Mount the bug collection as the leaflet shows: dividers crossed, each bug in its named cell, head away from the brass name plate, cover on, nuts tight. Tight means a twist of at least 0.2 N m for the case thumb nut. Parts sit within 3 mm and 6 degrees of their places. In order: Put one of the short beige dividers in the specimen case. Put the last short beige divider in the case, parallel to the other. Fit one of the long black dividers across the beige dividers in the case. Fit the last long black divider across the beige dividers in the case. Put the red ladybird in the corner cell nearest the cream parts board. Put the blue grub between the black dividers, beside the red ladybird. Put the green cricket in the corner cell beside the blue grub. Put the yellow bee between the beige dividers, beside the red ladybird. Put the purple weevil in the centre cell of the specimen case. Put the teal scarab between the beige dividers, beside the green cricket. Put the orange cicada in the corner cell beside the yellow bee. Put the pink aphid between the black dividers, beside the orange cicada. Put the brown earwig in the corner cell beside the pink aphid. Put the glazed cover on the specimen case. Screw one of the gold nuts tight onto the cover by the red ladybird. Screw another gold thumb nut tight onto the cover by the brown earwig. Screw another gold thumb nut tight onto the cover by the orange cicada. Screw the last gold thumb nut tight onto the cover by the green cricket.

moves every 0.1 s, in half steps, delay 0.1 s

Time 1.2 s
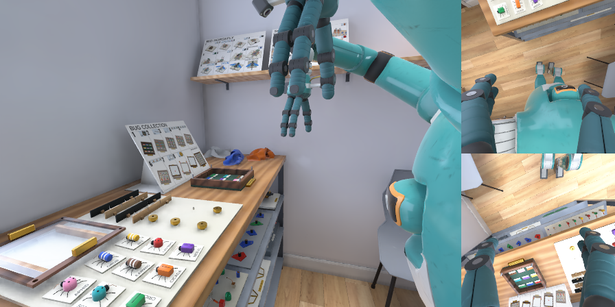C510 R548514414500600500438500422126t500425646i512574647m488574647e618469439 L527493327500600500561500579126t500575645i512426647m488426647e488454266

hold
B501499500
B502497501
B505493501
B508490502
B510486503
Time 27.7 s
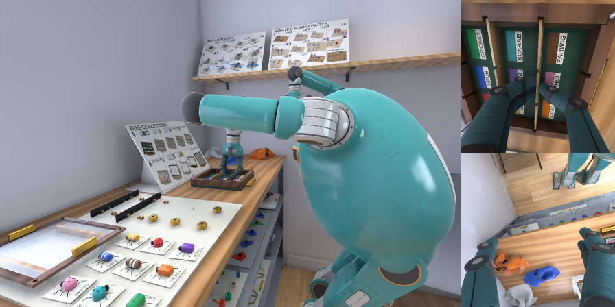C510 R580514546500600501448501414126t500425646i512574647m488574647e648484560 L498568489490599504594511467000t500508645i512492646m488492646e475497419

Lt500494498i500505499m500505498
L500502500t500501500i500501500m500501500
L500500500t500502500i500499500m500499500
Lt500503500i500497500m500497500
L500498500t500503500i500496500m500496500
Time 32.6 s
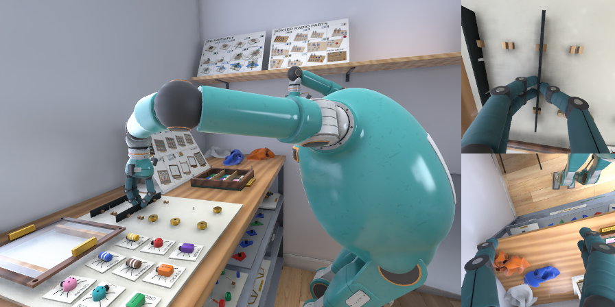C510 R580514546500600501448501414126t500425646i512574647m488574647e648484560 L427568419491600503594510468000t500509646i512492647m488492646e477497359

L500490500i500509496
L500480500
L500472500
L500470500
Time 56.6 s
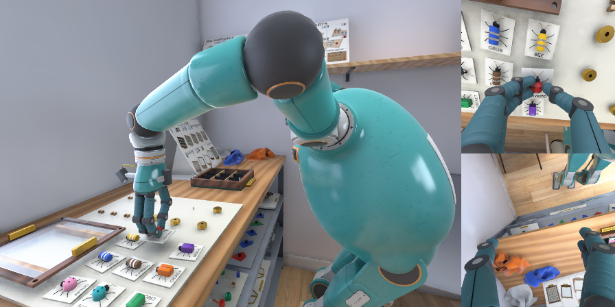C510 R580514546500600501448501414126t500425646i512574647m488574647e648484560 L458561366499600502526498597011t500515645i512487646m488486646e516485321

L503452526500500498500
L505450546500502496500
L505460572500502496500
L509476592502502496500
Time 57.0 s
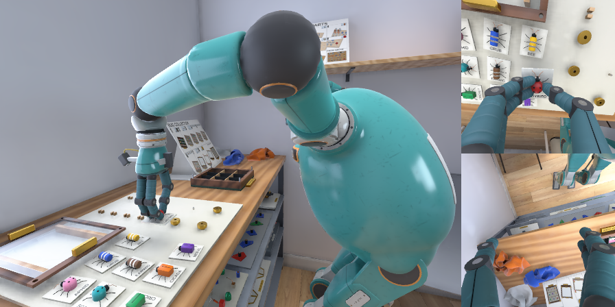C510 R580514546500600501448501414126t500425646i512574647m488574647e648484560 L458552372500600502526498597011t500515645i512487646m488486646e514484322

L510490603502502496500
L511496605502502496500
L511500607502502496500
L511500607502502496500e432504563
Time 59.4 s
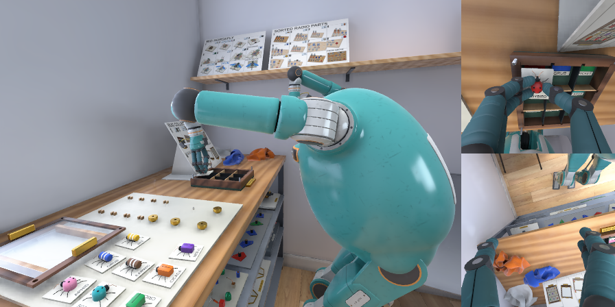C510 R580514546500600501448501414126t500425646i512574647m488574647e647485560 L470558484516599504532491594011t500515645i512487646m488486646e472495409

L500502500
L500508500498502500500
L500510500
L500508500
L500506500
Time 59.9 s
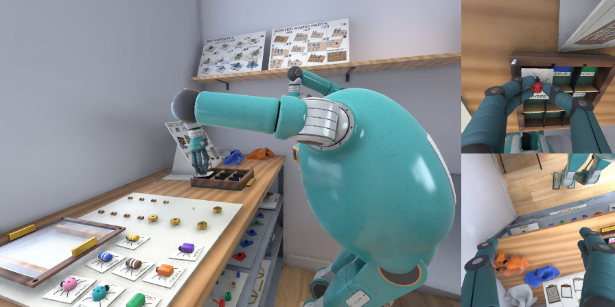C510 R580514546500600501448501414126t500425646i512574647m488574647e647485560 L470560484516599503533492594011t500515645i512487646m488486646e472495409

L500506500
L500506498
L498506498
L496508498
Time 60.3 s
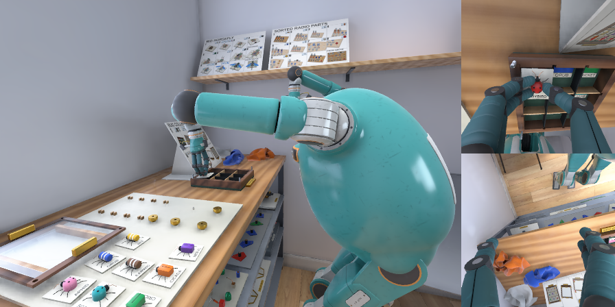C510 R580514546500600501448501414126t500425646i512574647m488574647e647485560 L470561484516599503533492594011t500515645i512487646m488486646e472496409

L498508498
L500508500496500504500
L502508502491500511500
L504508504487500513500
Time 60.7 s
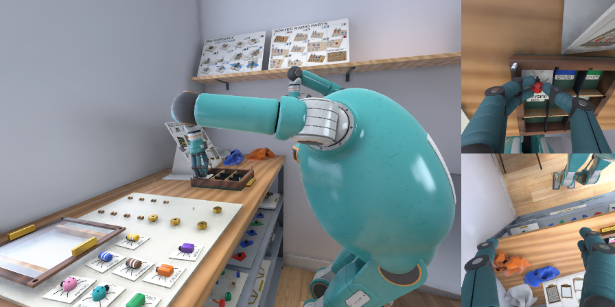C510 R580514546500600501448501414126t500425646i512574647m488574647e647485560 L469563484515599502533493594011t500515645i512487646m488486646e472496409

L505508506485500514500
L502510504489500511500
L502510502
L502510500
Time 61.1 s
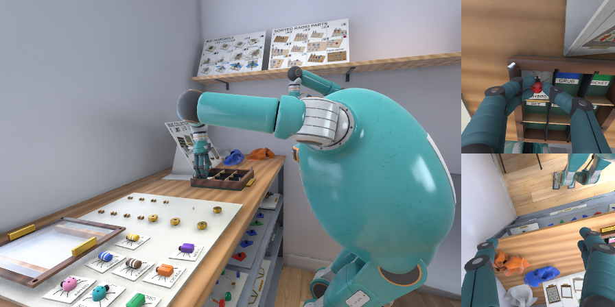C510 R580514546500600501448501414126t500425646i512574647m488574647e647485560 L470565485505600493534505594011t500515645i512487646m488486646e474495415

L502510500
L500510500
L500500500
hold
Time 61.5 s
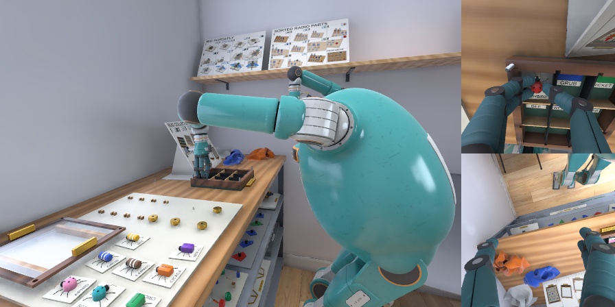C510 R580514546500600501448501414126t500425646i512574647m488574647e647484560 L470566485505600493533505594011t500514645i512487646m488486646e474496415

hold
hold
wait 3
Lt500497499i500501500m500503499
L500498500t500501500i500499500m500499500
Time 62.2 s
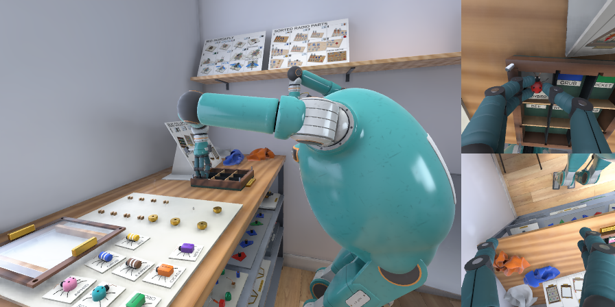C510 R580514546500600501448501414126t500425646i512574647m488574647e647485560 L470566484505600493534505594011t500514645i512487646m488486646e474496415

L500496500t500502500i500498500m500498500
L500490500t500503500i500497500m500497500
L500478500t500504500i500496500m500496500
L500462496t500509500i500491500m500492500
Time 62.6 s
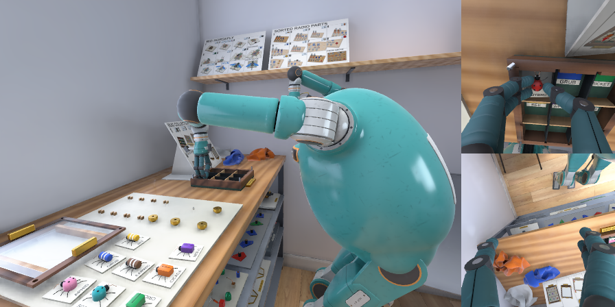C510 R580514546500600501448501414126t500425646i512574647m488574647e647485560 L470565484505600493534505594016t500517645i512485646m488483646e474495415

L496446482500502500500t500512500i500488500m500489500
L491436467500502502500i500490500
L485444447500502502500
L481460428500502500500i500497500
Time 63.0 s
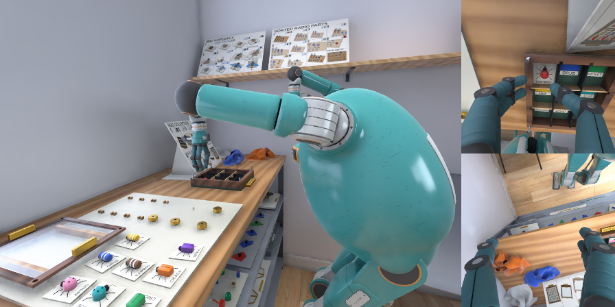C510 R580514546500600501448501414126t500425646i512574647m488574647e647485560 L468553480504600493534505594038t500528646i512474646m488473646e474490411

L475478410500502500500
L474492400500504500500
L474500396500504500500e502490399
L472500398500502502500
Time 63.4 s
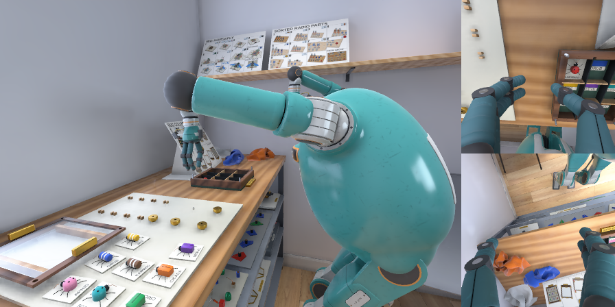C510 R580514546500600501448501414126t500425646i512574647m488574647e648485560 L463549459503600494537505593041t500529645i512472647m488472646e472487392

L472500398500502502500
L472502396
L472500398500504500500
L472500398
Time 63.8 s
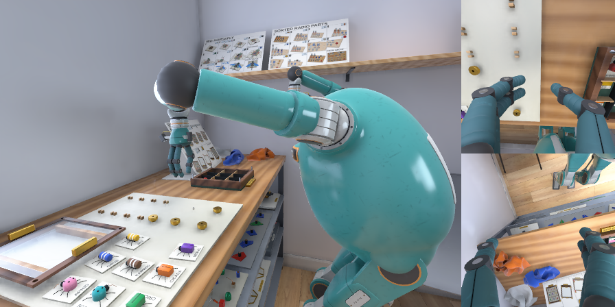C510 R580514546500600501448501414126t500425646i512574647m488574647e648484560 L457549437502600494538505592041t500529645i512472647m488472646e475486371

L472500398500502502500
L474500396500502502500
L474500396500504502500
L472500396
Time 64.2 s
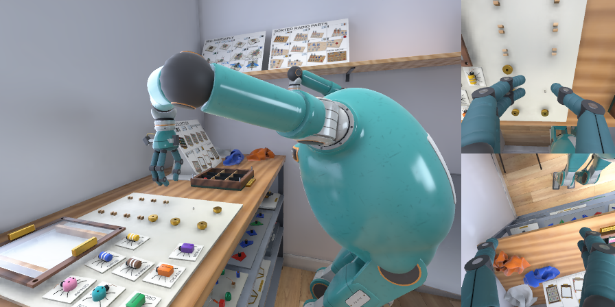C510 R580514546500600501448501414126t500425646i512574647m488574647e648484560 L451549414501600495540504592041t500529645i512472647m488472646e482486352

L472500398500502500500
L472500398500504502500
L472500396
L472500398500502502500
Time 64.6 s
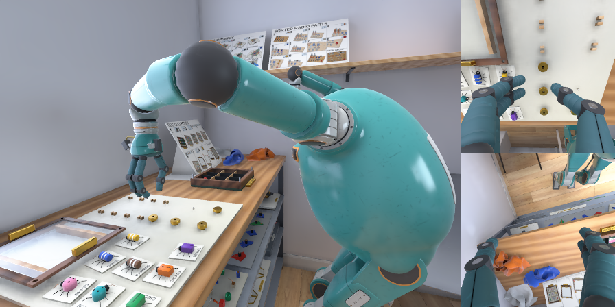C510 R580514546500600501448501414126t500425646i512574647m488574647e648484560 L445549392500600495542504590041t500529645i512472647m488472646e492486339

L472500398502502502500
L472502398
L474506398500504502500
L474514404
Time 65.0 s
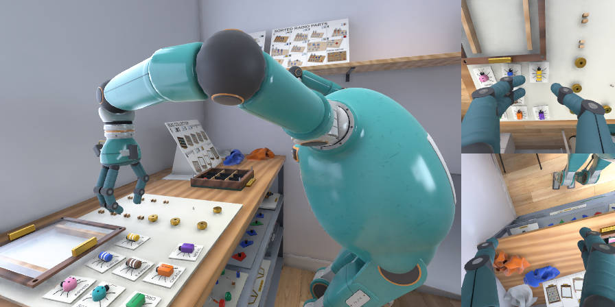C510 R580514546500600501448501414126t500425646i512574647m488574647e648484560 L439549369499600497544503590041t500529645i512472647m488472646e501486331

L478528422
L484540443500502502500
L491540467
L497532486
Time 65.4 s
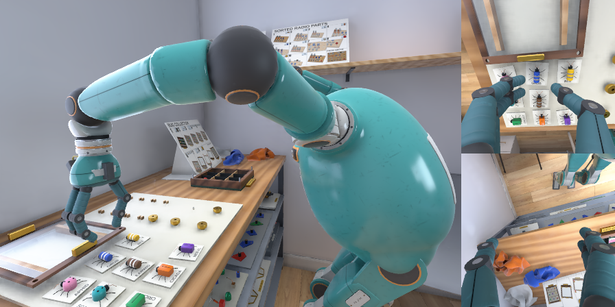C510 R580514546500600501448501414126t500425646i512574647m488574647e648484560 L435556354498600497546503589041t500529645i512472647m488472646e504486328

L500518498
hold
hold
hold
L500518502t500495500i500505500m500505500
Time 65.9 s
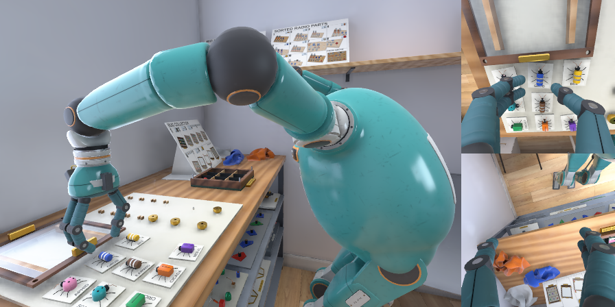C510 R580514546500600501448501414126t500425646i512574647m488574647e648484560 L435559353498600497546504589041t500529645i512472647m488472646e504486328

L500538502
L500542502t500495500i500505500
L500536502t500495500i500505500m500505500
L500520500t500495500i500505500
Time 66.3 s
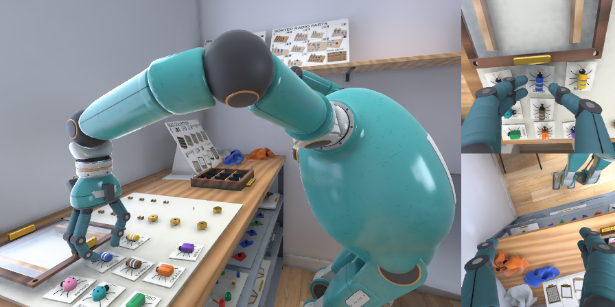C510 R580514546500600501448501414126t500425646i512574647m488574647e648484560 L435565353498600497546504589032t500525645i512476646m488476646e503487329

L500506500t500495500i500505500m500504500
L500500500t500495500i500505500m500505500
Lt500495500i500505500
Lt500495500i500505500m500504500
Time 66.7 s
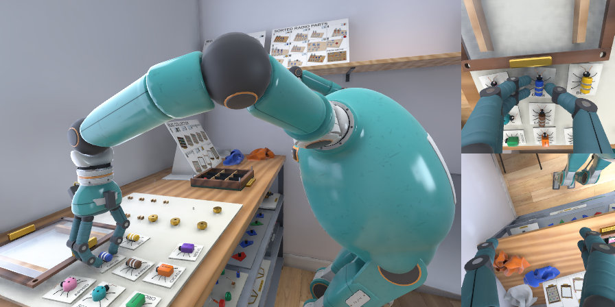C510 R580514546500600501448501414126t500425646i512574647m488574647e648484560 L435568353498600497546504589021t500519645i512482647m488481646e502487329

Lt500495500i500505500m500505500
Lt500495500i500505500
Lt500497500i500502500m500505500
Lt500498499i500502499m500501499
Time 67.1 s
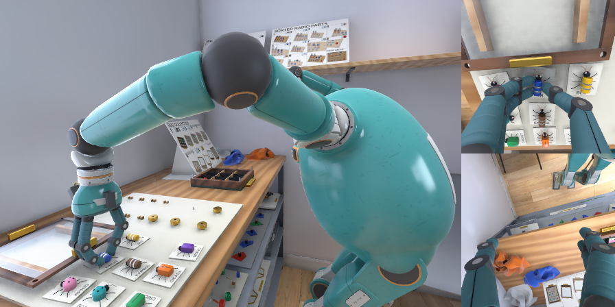C510 R580514546500600501448501414126t500425646i512574647m488574647e648484560 L435568353498600497546504589011t500514646i512486647m488485647e502487329

Lt500495497i500504498m500503498
L500496500t500491496i500507497m500505497
L500490500m500506498
L500482500
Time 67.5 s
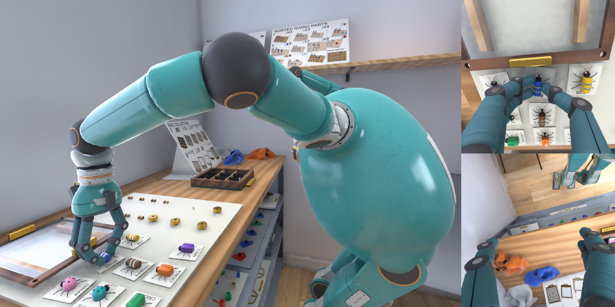C510 R580514546500600501448501414126t500425646i512574647m488574647e648484560 L435567353498600497546504589010t500513645i512487647m488486646e503487329

L500474500
L500472500498500500500
L500476500
L500486500
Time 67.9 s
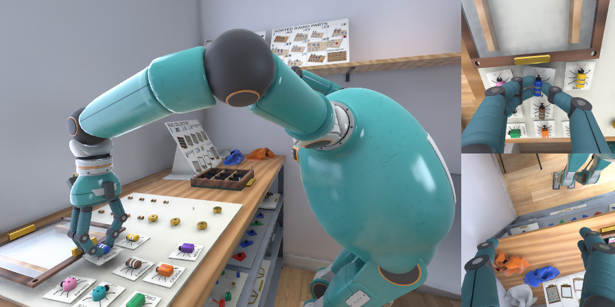C510 R580514546500600501448501414126t500425646i512574647m488574647e648484560 L435562353498600497546504589009t500513645i512487646m488486646e504486328

hold
hold
hold
L502482504
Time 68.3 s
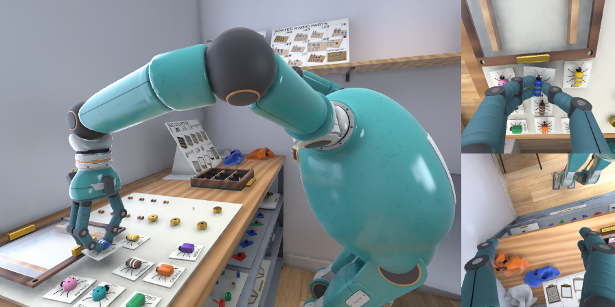C510 R580514546500600501448501414126t500425646i512574647m488574647e648484560 L435561353498600496546504589009t500513645i512487646m488486646e504486328

L503462510
L509450529
L515452553498498500500
L522466578496496500500
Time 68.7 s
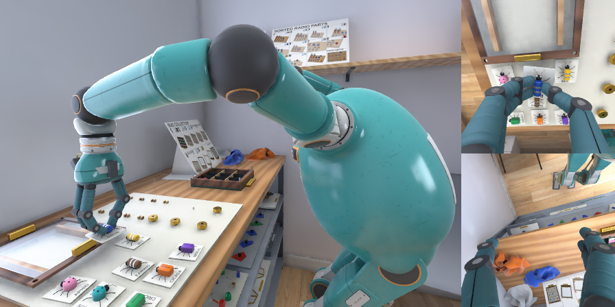C510 R580514546500600501448501414126t500425646i512574647m488574647e648484560 L436552358497600496545505589009t500513645i512487646m488486646e505485328

L528480598
L529492606498496498500
L531498607498496498500
L531500609498496500500
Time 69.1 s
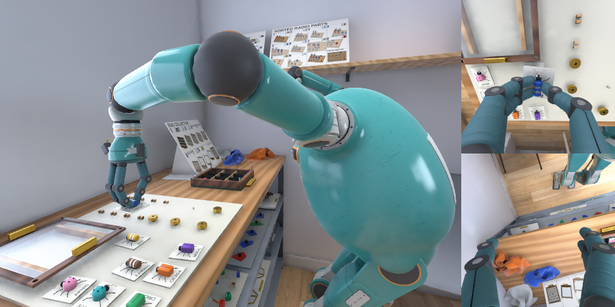C510 R580514546500600501448501414126t500425646i512574647m488574647e648484560 L442549379498600493543507590009t500513645i512487646m488486646e500486332

L531500609498496500500e452506547
L531500609496496500500e449504555
L531500609e448506563
L531500607498496498500e449508569
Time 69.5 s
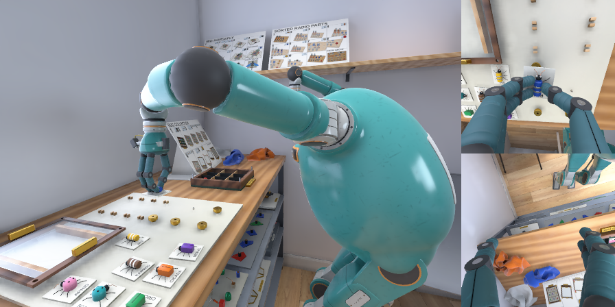C510 R580514546500600501448501414126t500425646i512574647m488574647e648484560 L449548403497600491540510591009t500513645i512487646m488486646e489487342

L531500607498496498500e450508579
L529500610498496500500e452508587
L531502609498496500500e459506593
L531498607498496500500e466500598
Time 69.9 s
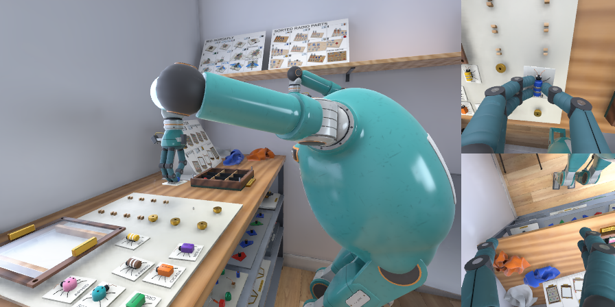C510 R580514546500600501448501414126t500425646i512574647m488574647e647484560 L455549427497599489538511592009t500513645i512487646m488486646e478489359

L531500607498498500500
L531500609498498500500
L531500609498496500500
L531500607498496500500
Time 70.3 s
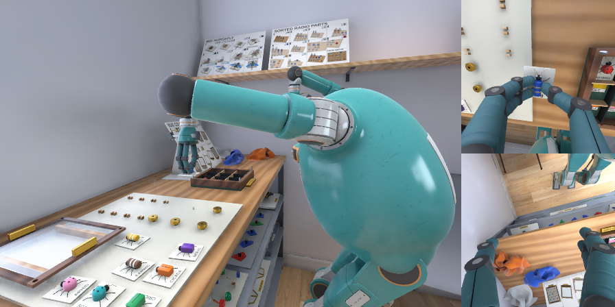C510 R580514546500600501448501414126t500425646i512574647m488574647e648484560 L462549450497599486536514593009t500513645i512487646m488486646e472490381

L531500607498496500500
L529500608496496500500
L529502608
L531504607498498500500
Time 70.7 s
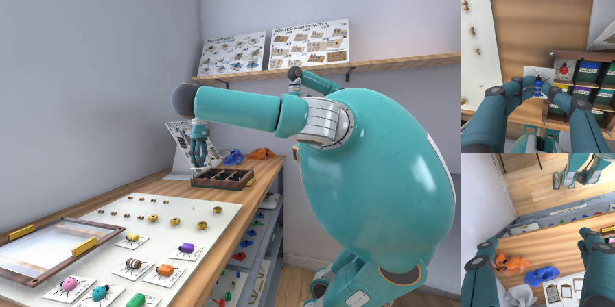C510 R580514546500600501448501414126t500425646i512574647m488574647e648484560 L468549474498599484533516593009t500513645i512487646m488486646e472492406

L530512603498496500500
L525528586
L517540565498498502500
L510542537
